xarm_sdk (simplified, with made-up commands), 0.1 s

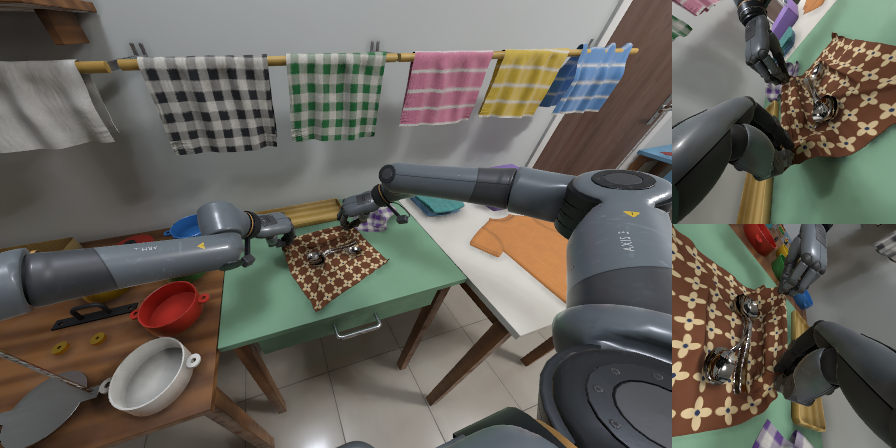R 647 -232 846, 32 7 -94, 23 96 15, 0, tips 17 41 121, 24 57 124, 6 54 123, -14 43 56. L 622 -20 855, 32 -5 -94, -33 93 -17, 0, tips 17 -43 121, 24 -57 124, 6 -53 122, -14 -43 57. Base. Head -17 40. Camera 131 -25 1318, 73 -23 -64, -30 -95 0
right.set_servo_cartesian([647.5, -231.9, 846.4, 170.9, 17.0, 163.9])
right.set_gripper_position(0)
right.move_thumb(17.3, 40.9, 121.5)
right.move_index(24.4, 57.4, 124.3)
right.move_middle(5.6, 53.8, 123.2)
right.move_ring(-13.6, 42.8, 56.2)
left.set_servo_cartesian([622.3, -19.7, 854.8, -170.1, 16.5, -157.7])
left.set_gripper_position(0)
left.move_thumb(17.1, -43.1, 121.0)
left.move_index(24.4, -56.7, 124.0)
left.move_middle(5.6, -52.6, 122.1)
left.move_ring(-13.5, -42.8, 56.6)
base.move(0.0, 0.0, 0.0)
head.move(-17.3, 40.0)

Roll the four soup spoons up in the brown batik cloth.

right.set_servo_cartesian([640.1, -234.6, 853.4, 169.9, 19.5, 163.6])
right.move_thumb(19.4, 60.9, 112.5)
right.move_index(23.5, 44.8, 119.2)
right.move_middle(5.6, 44.1, 118.2)
right.move_ring(-13.4, 42.5, 56.4)
left.set_servo_cartesian([615.0, -22.4, 859.9, -168.9, 19.4, -157.3])
left.move_thumb(20.1, -60.9, 112.9)
left.move_index(23.4, -45.4, 119.8)
left.move_middle(5.6, -46.1, 118.9)
left.move_ring(-13.4, -42.6, 56.5)
